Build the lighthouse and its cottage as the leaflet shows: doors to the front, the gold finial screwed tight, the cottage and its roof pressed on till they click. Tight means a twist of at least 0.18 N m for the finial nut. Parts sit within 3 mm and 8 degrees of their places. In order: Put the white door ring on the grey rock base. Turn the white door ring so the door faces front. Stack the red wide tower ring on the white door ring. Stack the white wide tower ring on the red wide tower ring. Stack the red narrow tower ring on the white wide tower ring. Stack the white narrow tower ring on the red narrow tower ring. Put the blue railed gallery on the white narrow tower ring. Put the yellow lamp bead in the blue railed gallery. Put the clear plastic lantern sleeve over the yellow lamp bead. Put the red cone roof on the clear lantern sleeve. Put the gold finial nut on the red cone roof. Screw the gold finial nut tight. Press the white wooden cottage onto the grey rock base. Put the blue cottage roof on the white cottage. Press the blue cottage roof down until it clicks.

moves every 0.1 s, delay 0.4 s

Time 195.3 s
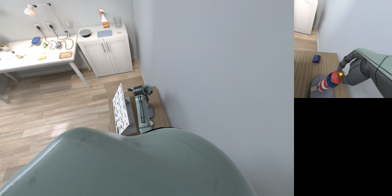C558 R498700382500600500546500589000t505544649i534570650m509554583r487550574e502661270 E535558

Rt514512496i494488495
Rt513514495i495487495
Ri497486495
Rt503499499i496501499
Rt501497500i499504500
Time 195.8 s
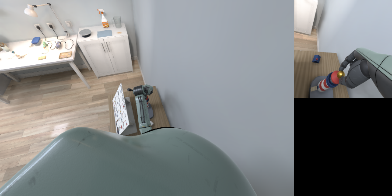C558 R498700382500600500546500589007t513539649i526575650m509554583r487550574e502661270 E535558

Rt500496500i500505500
Rt497498500i504503500
Rt490501500i510499500
Rt485505500i514494500
Rt485509500i514491500
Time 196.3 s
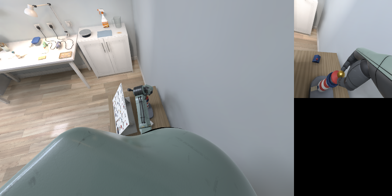C558 R498700382500600500546500589013t518535649i521580650m509554583r487550574e502661270 E535558

Rt493509499i507491499
Rt503512499i499489498
Rt511514498i493487496
Rt512513498i493486496
Rt513508499i494490497
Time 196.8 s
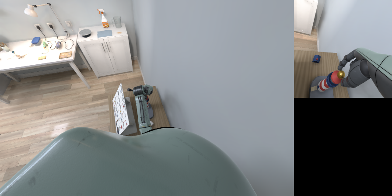C558 R498700382500600500546500589003t501541649i538573650m509554583r487550574e502661270 E535558

hold
Rt514508498i494491496
Rt514509497i493490495
Rt515510496i493490495
Rt514512496i493489495
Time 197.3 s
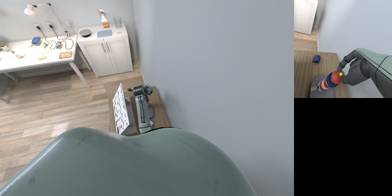C558 R498700382500600500546500589000t505544649i534570650m509554583r487550574e502661270 E535558

Rt513514495i494487495
Rt512515496
Ri498486496
Rt503498500i499503500
Rt502495499i500505500
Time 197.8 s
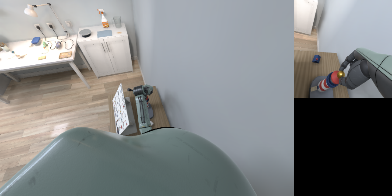C558 R498700382500600500546500589007t514538649i525575650m509554583r487550574e502661270 E535558

Rt500496500i502505500
Rt493499500i507501500
Rt486504500i512496500
Rt484508500i514492500
Rt489509500i510491500
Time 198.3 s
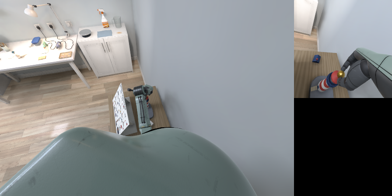C558 R498700382500600500546500589014t518534648i522580650m509554583r487550574e502661270 E535558

Rt499511500i502491499
Rt508513499i495488497
Rt513514498i493486496
Rt513508499i494490497
hold
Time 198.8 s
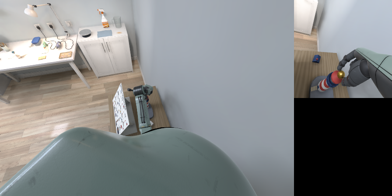C558 R498700382500600500546500589001t501542649i537571650m509554583r487550574e502661270 E535558

Rt513508498i494491496
Rt514509498i494490496
Rt515509497i493490495
Rt516511496i494489495
Rt516512496i494489495
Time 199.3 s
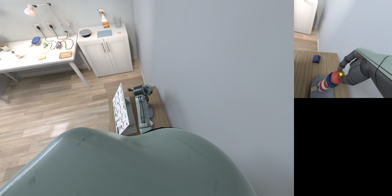C558 R498700382500600500546500589000t505544649i533570650m509554583r487550574e502661270 E535558

Rt515514496i495488496
Rt515515496
R500500499t508498500i497502500
Rt507495500i499505500
Rt505495500i500505500
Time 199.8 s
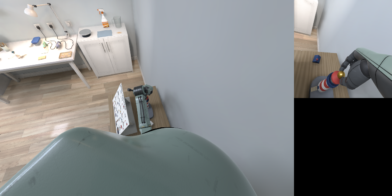C558 R498700382500600501546500589007t511539648i524575650m509554583r487550574e502661270 E535558

Rt497498500i504503500
Rt489502500i511498500
Rt485507500i515494500
Rt486509500i513492500
Rt494510500i505491499
